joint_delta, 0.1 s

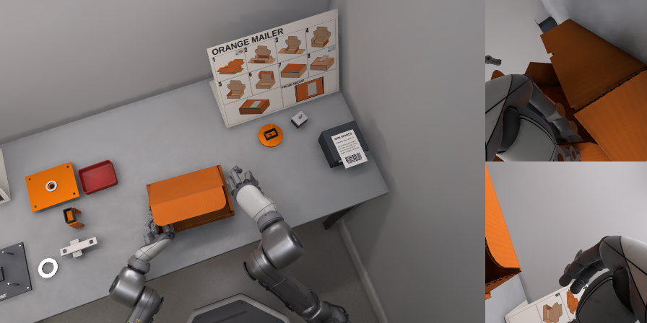R joints -1 13 -22 144 -12 -69 -12, 519 -219 1011, 63 -25 -73, 73 51 46, 58, tips 13 14 134, 26 88 135, 7 88 135, -11 44 71. L joints -1 24 -42 113 -1 -10 -69, 557 52 886, 99 -11 -8, 11 99 0, 0, tips 17 -40 133, 26 -53 134, 8 -53 134, -11 -47 60. Torso joints 770. Base. Camera 237 -107 2099, 30 -10 -95, -33 -94 0

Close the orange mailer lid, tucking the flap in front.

R566476453480443393610501t500500500m500500500r500500499 L501500499500501497502500t495469485i494519490m498507496r500500500 T499 B500500500
